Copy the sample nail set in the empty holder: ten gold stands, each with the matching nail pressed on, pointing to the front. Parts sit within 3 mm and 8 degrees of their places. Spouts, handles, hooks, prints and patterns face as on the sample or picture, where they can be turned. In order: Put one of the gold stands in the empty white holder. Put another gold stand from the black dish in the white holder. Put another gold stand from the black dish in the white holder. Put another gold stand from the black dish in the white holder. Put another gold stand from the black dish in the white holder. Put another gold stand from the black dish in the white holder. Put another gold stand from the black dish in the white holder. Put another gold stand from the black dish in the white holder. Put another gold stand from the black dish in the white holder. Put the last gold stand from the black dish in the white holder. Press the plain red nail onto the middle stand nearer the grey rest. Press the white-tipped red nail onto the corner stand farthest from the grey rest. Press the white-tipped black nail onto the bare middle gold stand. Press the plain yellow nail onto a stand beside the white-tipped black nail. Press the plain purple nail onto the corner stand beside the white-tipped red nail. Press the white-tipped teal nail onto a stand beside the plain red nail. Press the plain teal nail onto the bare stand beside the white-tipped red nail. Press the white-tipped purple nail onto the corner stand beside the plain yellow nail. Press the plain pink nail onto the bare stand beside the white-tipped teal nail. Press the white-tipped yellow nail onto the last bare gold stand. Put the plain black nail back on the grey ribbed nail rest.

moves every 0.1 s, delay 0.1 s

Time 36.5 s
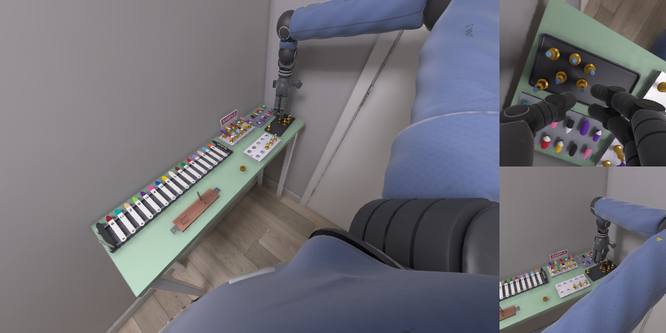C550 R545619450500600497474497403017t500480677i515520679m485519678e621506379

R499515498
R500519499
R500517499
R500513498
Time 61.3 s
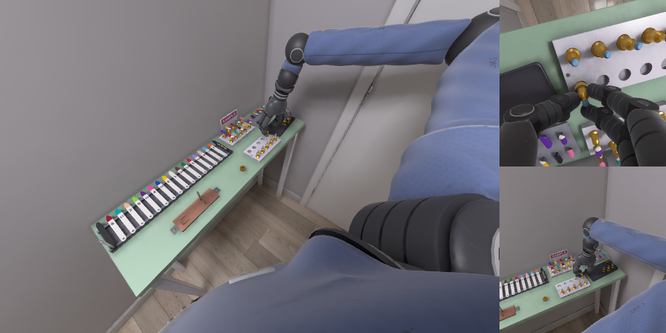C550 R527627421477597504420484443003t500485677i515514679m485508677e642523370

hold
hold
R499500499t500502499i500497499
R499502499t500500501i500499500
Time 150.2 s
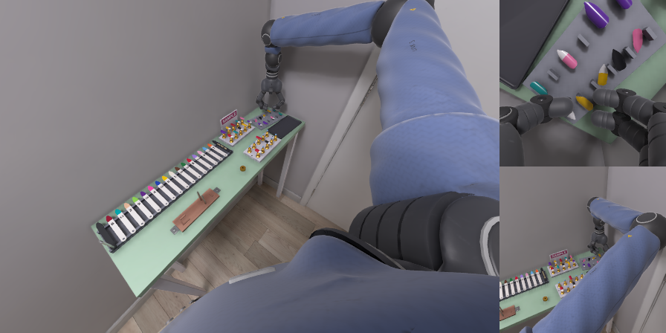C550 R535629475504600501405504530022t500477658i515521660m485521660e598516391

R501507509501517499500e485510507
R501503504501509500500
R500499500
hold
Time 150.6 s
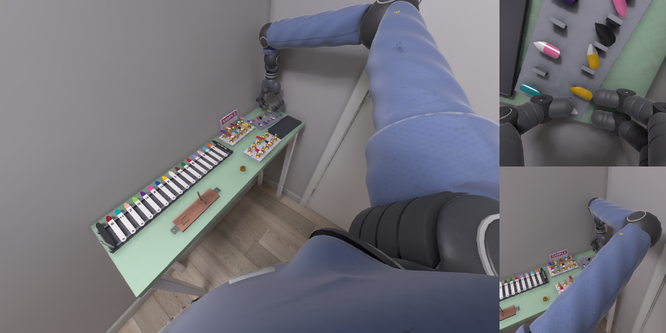C550 R535631478505600501411504545022t500477658i515521660m485521660e595518392

hold
R499501499
R499505499500499500500
R499506498
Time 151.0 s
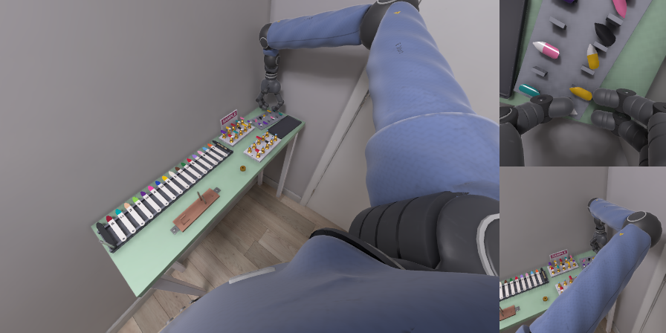C550 R535633478505600501411504545022t500477658i515521660m485521660e595519393

R499505498
R499502498
hold
R499498499
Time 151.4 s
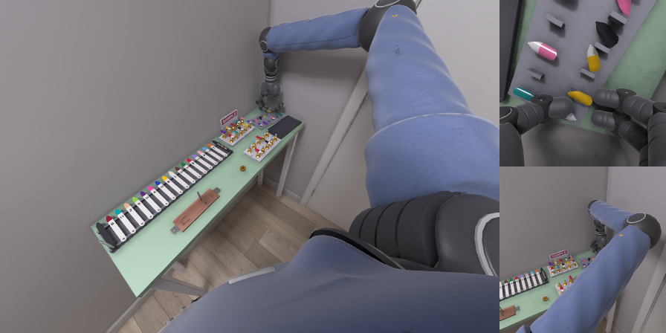C550 R535635478505600501411504544022t500477658i515521660m485521660e595520393

hold
R499498499500499500500t500506500i500496500m500496500
R498498499500493500500i500495500m500495500
R497498500500487500500t500506500i500495500m500495500
R498498500500485500500i500495500m500495500
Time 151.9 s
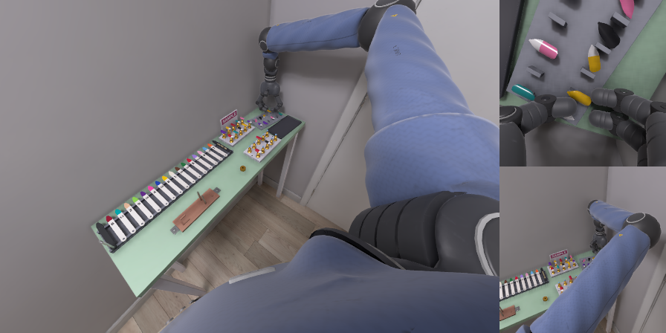C550 R534635478505600502406504535012t500483659i515517660m485517660e594519393

R499498499501485500500t500503500i500495500m500495500
R499498498501484500500i500495500m500495500
R499498498500485500500t500503500i500495500m500495500
R498498499500491500500t500504500i500495500m500495500
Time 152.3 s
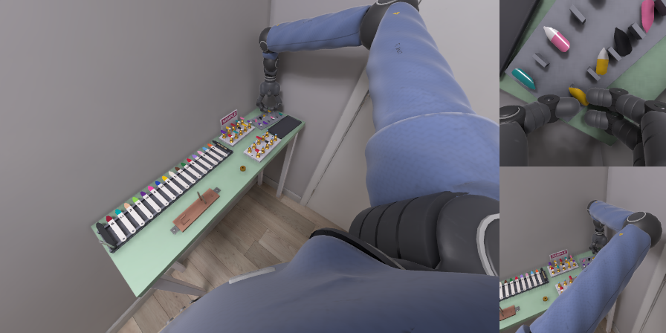C550 R534635479504600503401504512004t500486659i515512660m485512660e595518392

R499497499t500504500i500495500m500495500
R500495498t500504500i500499500e495497501
R500494498t500500499m500499500e494499502
Rt500500499i500499499m500500499
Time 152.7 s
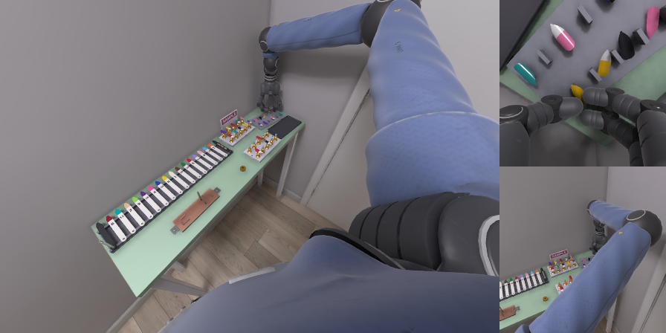C550 R534634479504600503401504510000t500489659i515510661m485507660e595516392

R500497499
Rt500501499i500497499m500499499
Rm500499500
R499497498t500502499
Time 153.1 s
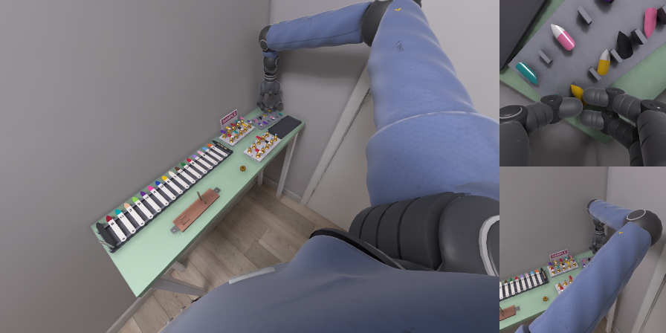C550 R534633479504600503401504510000t500488658i515509660m485507659e595516392

R499493494500499500500t500503499i500497499m500498500
R499489489500497500500
R499488480500496500500i500497498m500499499
R499489471499496501500
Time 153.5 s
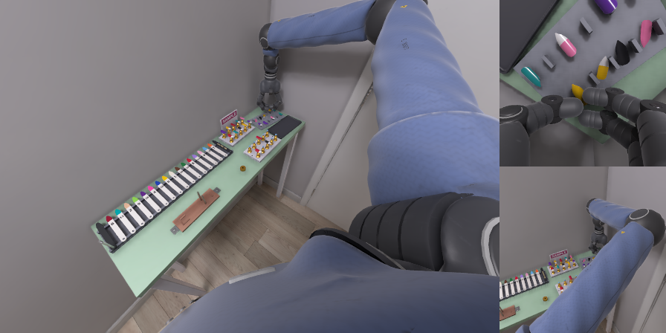C550 R534630472504600503400504505000t500489658i515509661m485505659e599514390

R499490462499495501500e524495490
R498491455499495501500e526495489
R497491452499495501500e526498489
R497492451499495501500e525500489
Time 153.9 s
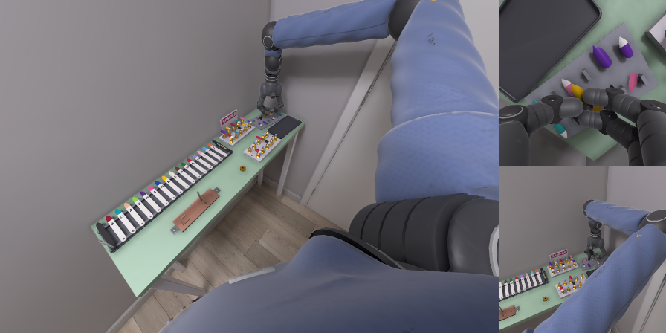C550 R533627456502600504400502499000t500489658i515509661m485505659e611512385

R498493450499495501500e523500489
R498493451498495501500e522500489
R498492451498495501500e521501489
R498492451499495501500e520501489
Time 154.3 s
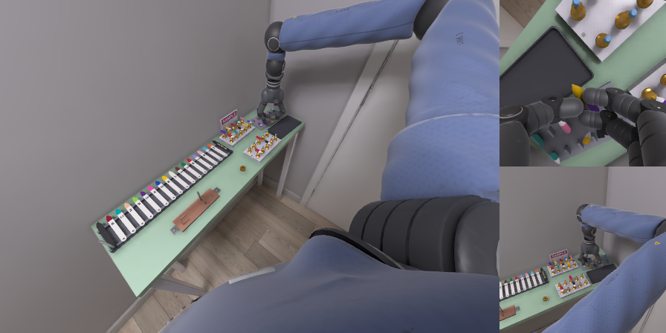C550 R532624435501600503400501491000t500489658i515509661m485505659e622511379

R497492451499495501500
R497493452498495501500
R498496458498495500500
R498499466498495500500e509502495
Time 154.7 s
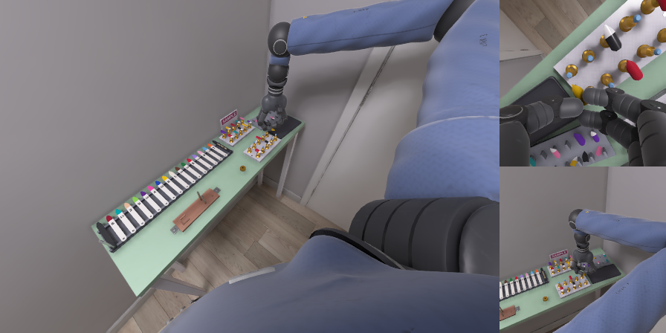C550 R531622415500600503401500483000t500489658i515509661m485505659e630511375

R498503475498496501500e506501496
R499505485e505505498
R500504493499499500500
hold
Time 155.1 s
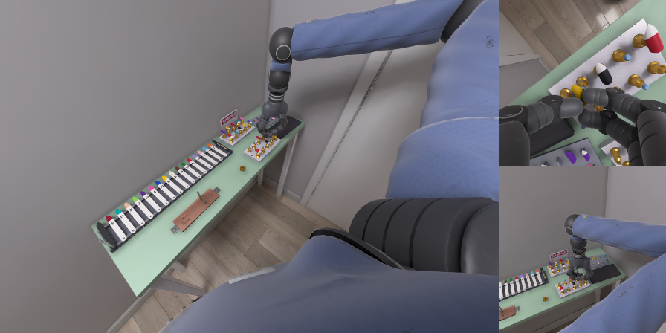C550 R531624408499600501402499479000t500489658i515509661m485505659e631512374

hold
hold
R497500498500496499500
R496503497500493499500
R497504498500495499500
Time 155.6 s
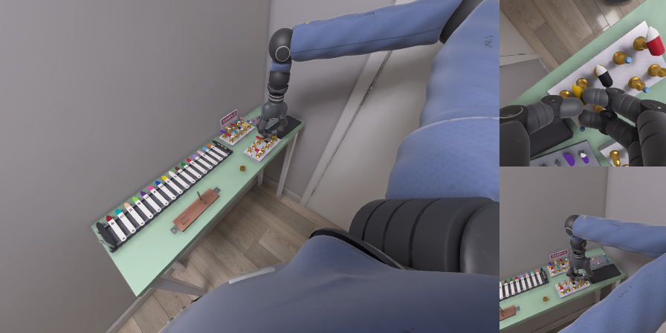C550 R530624408499600501403500475000t500489658i515509661m485505659e630511375

R499503499501498500500
R500502498
R500502498
hold
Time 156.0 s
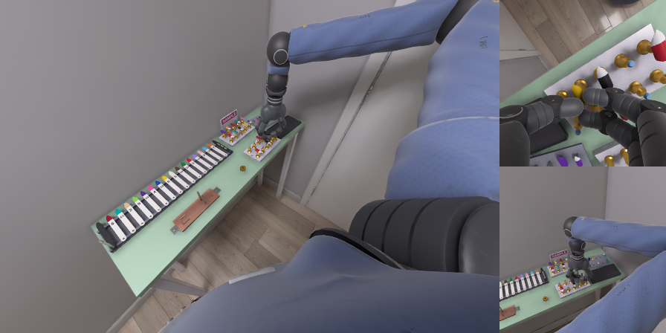C550 R530626408500600502404500472000t500489658i515509660m485505659e630512375

hold
R499500499500500501500
R499499499500500502500t500500499i500499499m500503501
Rt500496500i500504500m500508501
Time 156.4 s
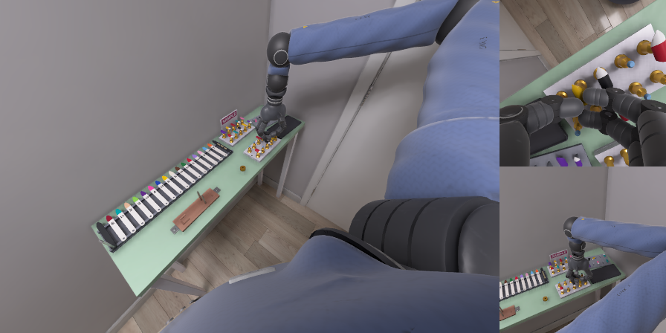C550 R530626408498600501404499472000t500489658i515509660m485506659e631513375

Rt500493501i500507500m500511501
Rt500493501i500508501m500509501
hold
hold
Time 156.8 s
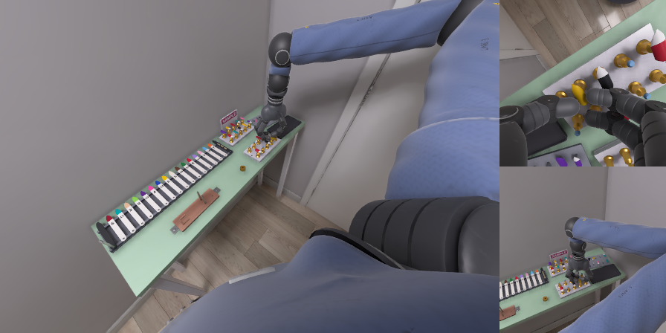C550 R530626408498600501404498472010t500483659i515515660m485516660e631513375

Ri500501500
Rt500497500i500503500m500503500
R500498499t500494500i500506500m500506500
R501497499
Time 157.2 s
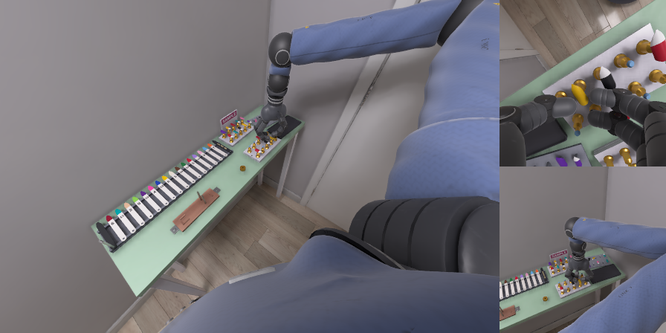C550 R530626408498600501404498472020t500478659i515520660m485520660e631513375

R501494499
R500490499t500499500
R498488506499503500500
R498489514499506501500
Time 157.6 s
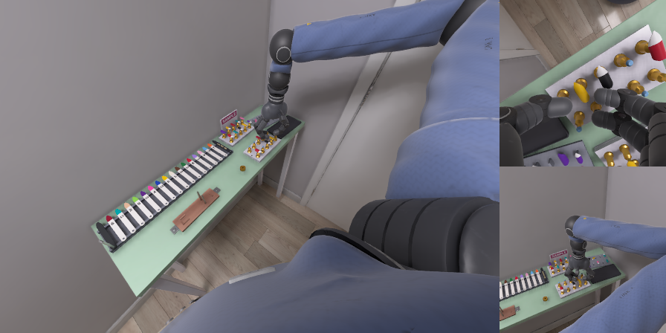C550 R530622410497600501403498475024t500476659i515523661m485523660e631512374

R497495527499510502500e496500503
R497500536499513502500e492502506
R497504542499515502500e490504508
R497506544500515503500e489507509
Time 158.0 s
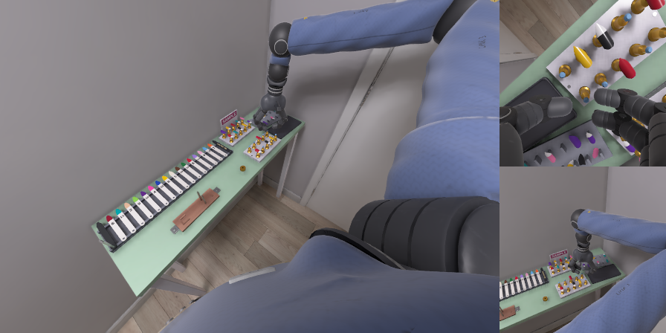C550 R529623424495600499400494492024t500476659i515523661m485523660e628512377

R497507545501515503500e488510510
R497508543501515503500e487510510
R497509537501515503500
R497510529501515503500
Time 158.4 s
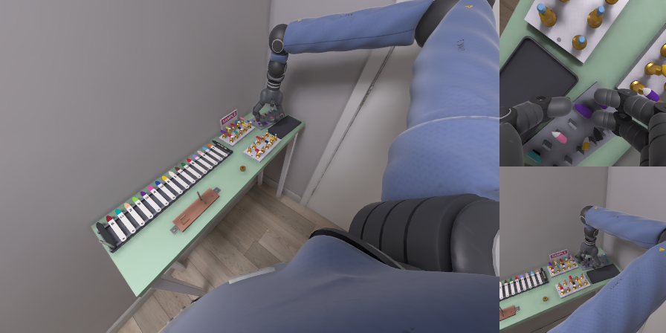C550 R528628445490599500402490518024t500476659i515523661m485523660e622515381

R499511518501512502500
R500510509501508501500
R499505503
hold
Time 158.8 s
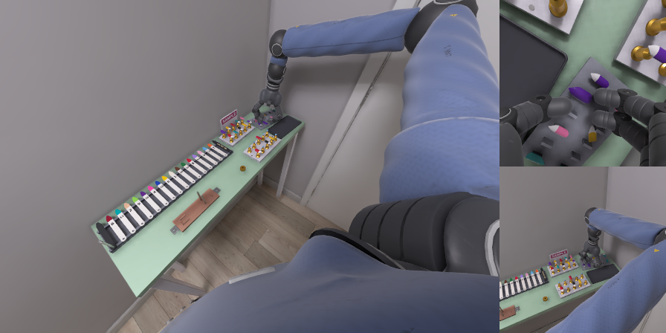C550 R527632449488599502405488528024t500476659i515523661m485523660e621519382

hold
hold
R500501498501501500500
R500504498501502500500
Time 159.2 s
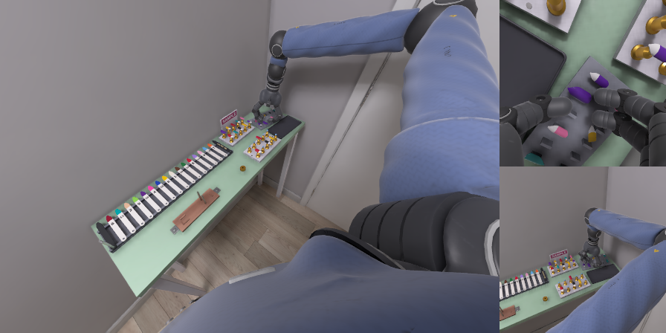C550 R527632449488599503405488528024t500476659i515523661m485523660e621519382

R499506499
R499506499
R499503499
hold
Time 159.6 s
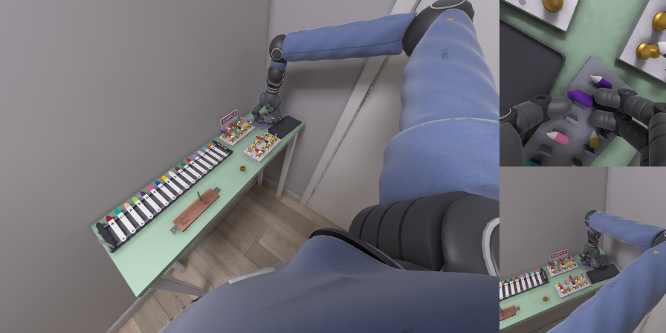C550 R527635449488599503405488529024t500476659i515523660m485523660e621521382

hold
R499498499500496500500t500505500i500495500m500496500
R499498499500492500500t500506500m500495500
R499498499500491500500i500495500m500495500e495497502
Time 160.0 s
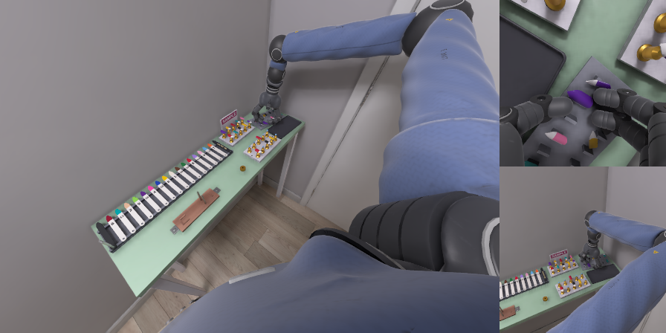C550 R527635449488599502404488523018t500479659i515520660m485520660e621521383

R499498499500491500500t500503500i500495500m500495500
R498498499500492500500t500503500i500495500m500495500
R499498499500493500500t500503500i500495500m500495500
R499498499500496500500t500504500i500495500m500495500
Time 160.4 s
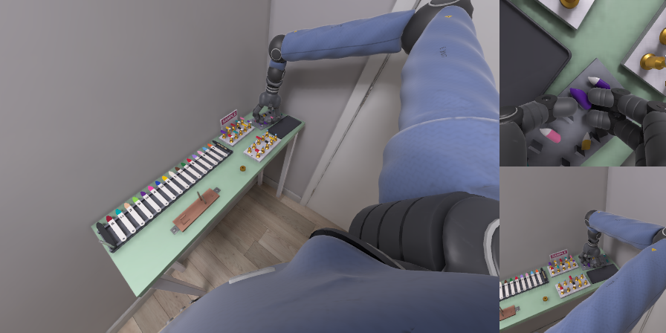C550 R527635449488599500401488511008t500483659i515514660m485514660e619519383

R500497499t500504500i500495500m500495500
R500495498t500499500i500499500m500495500
R499493498t500500499i500499499m500499500
R499494498t500500499i500499499m500500499
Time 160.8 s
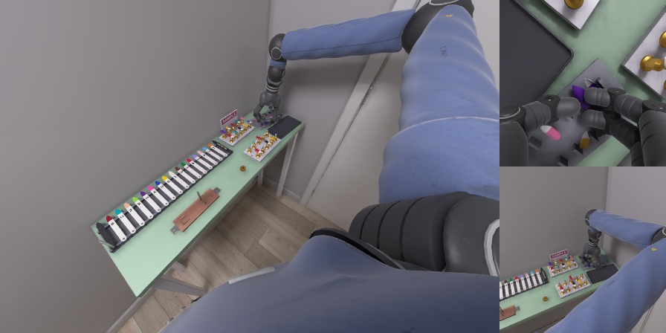C550 R527634449488599500401488510003t500484659i515511660m485509660e620519383

Rt500502499i500498499m500500499
hold
hold
hold
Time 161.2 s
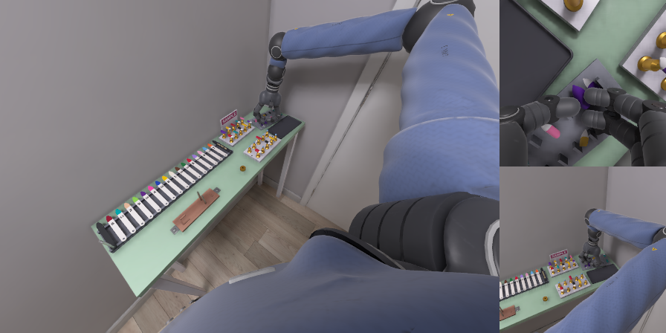C550 R527633449488599500401488510002t500485658i515511660m485510659e620518383

R499491499t500502499i500498499m500499500
R498484497t500503499i500497499
R495481488500498500500
R491482478500496499500m500499500
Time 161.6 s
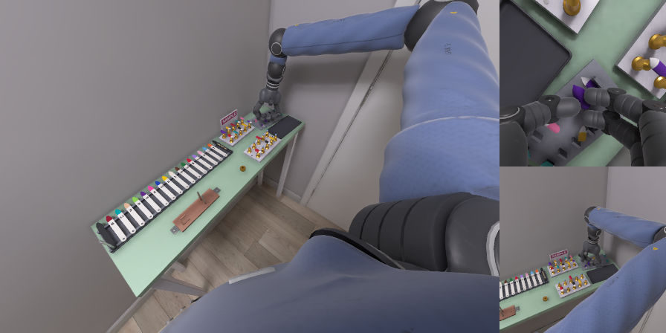C550 R525628446488599500401488508001t500486658i515511660m485509659e620517382

R486485466500494498500e501490497
R482490457500493497500e497490499
R481492453500492497500e497493500
R481494453500491497500e496495501
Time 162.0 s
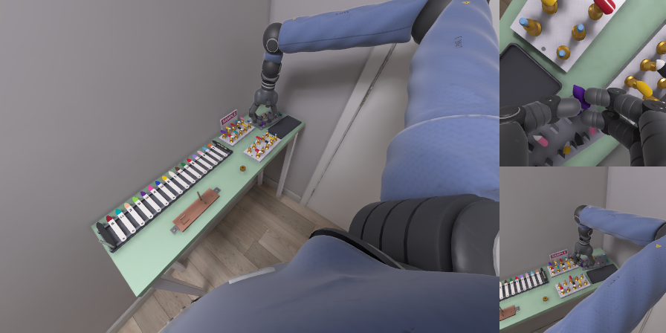C550 R519624430491600500400491499001t500486658i515511660m485508659e620512381

R481495453500491497500e493495502
R480495453500492498500e490495503
R481494453500492498500e490493503
R481495453500491498500e487493504
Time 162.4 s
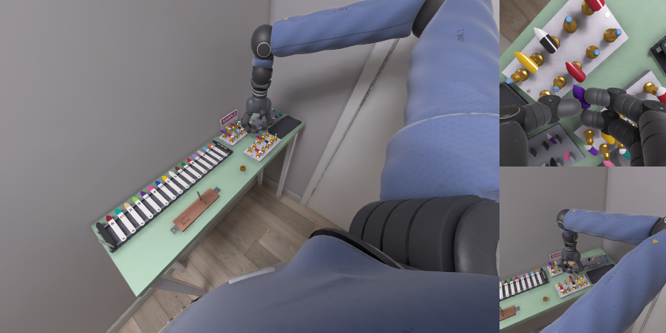C550 R510622407495600501401496484001t500486658i515511660m485508659e616508382

R483497459500491497500
R486500466500492497500
R490504477500494498500
R494507486500496499500
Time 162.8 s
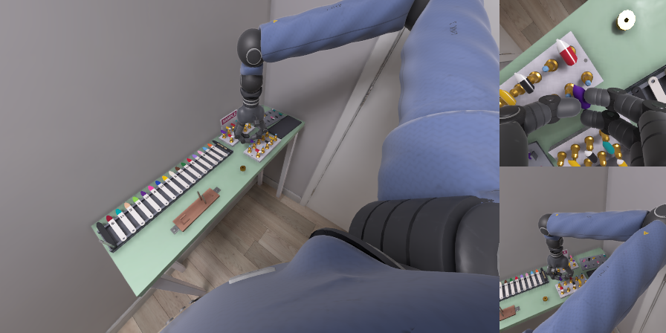C550 R505623395499600502404499474001t500486658i515511660m485508659e610506384

R497504493
hold
hold
hold
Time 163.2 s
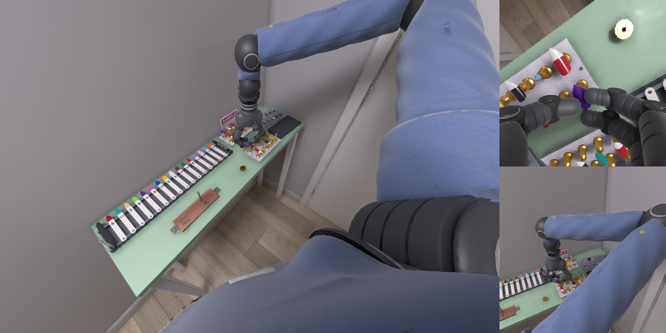C550 R505624394499600501404499473001t500486658i515511660m485508659e608506385

hold
R500499499
R500500499500497500500
R499502498501493501500
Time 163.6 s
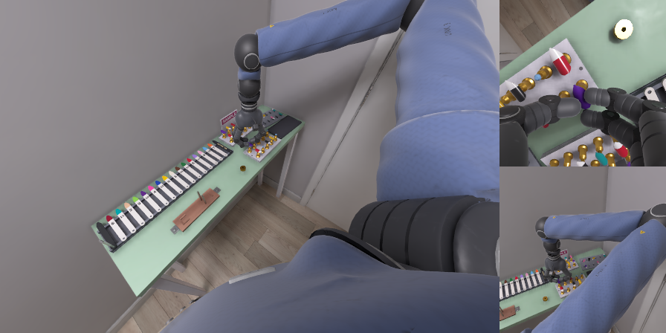C550 R505624394499600501405499470001t500486658i515511660m485508659e609507385

R498503498501493501500
R499503498
R499503499
R500503499
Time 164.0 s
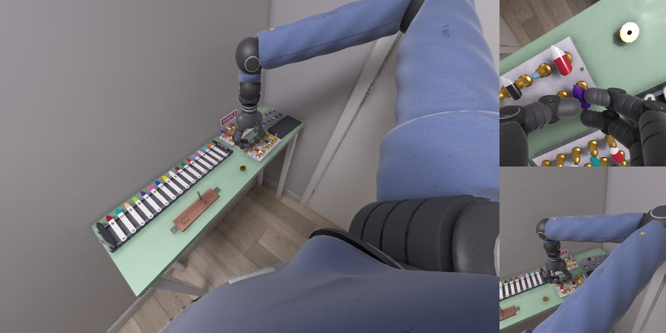C550 R504626394498600502406499465001t500486658i515511660m485508659e609508385

hold
hold
hold
R499500499502500498500e496495501
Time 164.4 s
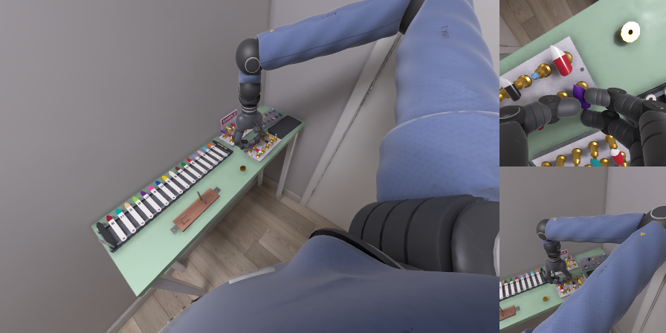C550 R505626394498600502406499465001t500486658i515511660m485508659e609508385

R499499499504500497500t500501500i500499500e491494502
Rt500499500i500501500m500501500
Rt500498500i500502500m500502500
Rt500496500i500504500m500504500
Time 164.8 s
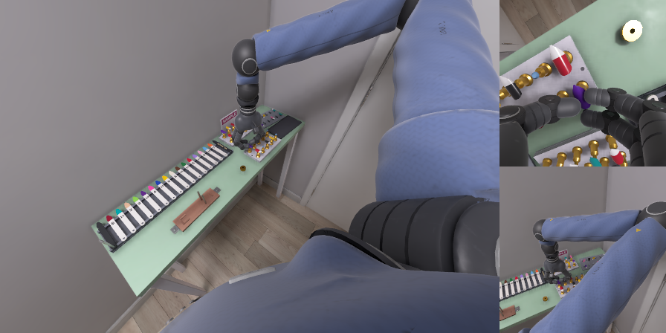C550 R505626394500600505406502465003t500485658i515512660m485509659e606506386

Rt500495500i500505501m500505500
Rt500495500i500508501m500509501
Rt500497500i500506500
Ri500503499
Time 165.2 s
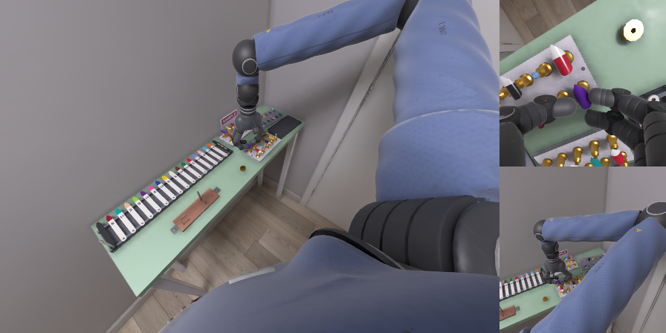C550 R505627394500600505406502465015t500480658i515519661m485517660e606506386

hold
hold
hold
R500494498t500498500i500502500m500502499
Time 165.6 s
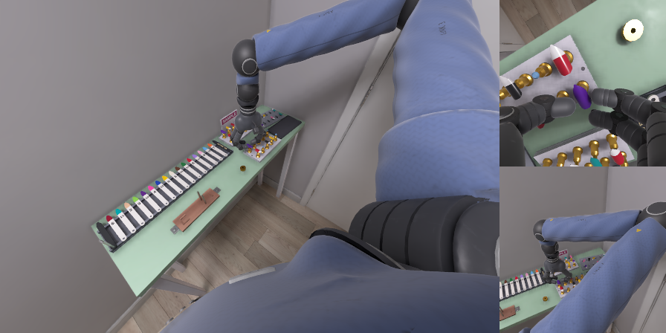C550 R505627394500600505406502465017t500480658i515519660m485519660e606506386

R500489500
R503487506500502500500m500502500
R507488515500504500500
R512492528500507500500
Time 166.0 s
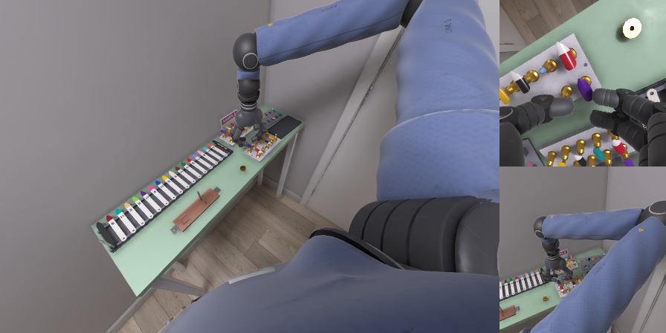C550 R506622398500600505405502468020t500478658i515521660m485521660e609505384

R516497538500509500500e510505497
R519501545500510500500e511505497
R521501548500510500500e510507498
R521501547501510500500e507508499
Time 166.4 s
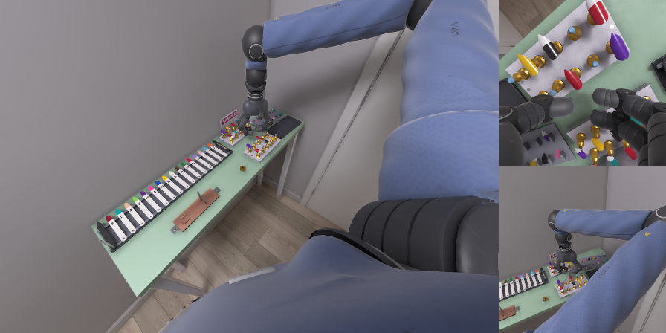C550 R514622417501600504402501482020t500478658i515521660m485521660e613507383

R521502547501510500500e503508501
R521502547501511500500e501508502
R521502548501511500500e499508503
R521502548501510500500e496507504
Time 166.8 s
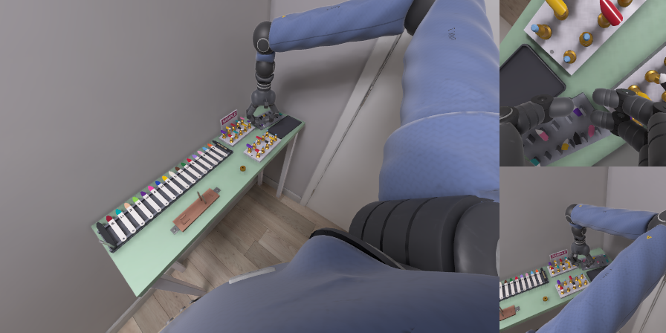C550 R524624438501600503400501498020t500478658i515521660m485521660e614509383

R521502549501510500500
R520501548502510500500
R520502547502510500500
R520502547501510500500
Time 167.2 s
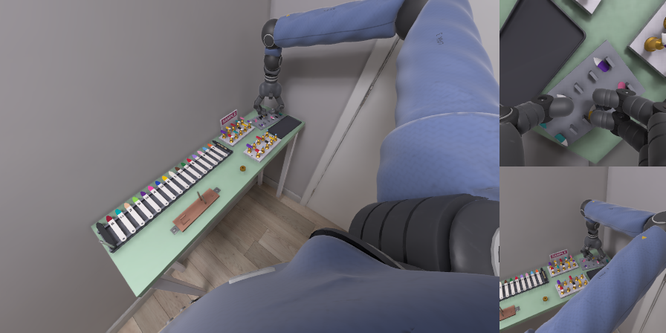C550 R534626463501600503401500516020t500478658i515521660m485521660e610512386

R519502546501510499500e479507510
R517505541502510499500e479507510
R513507532502510500500
R508509521502508500500
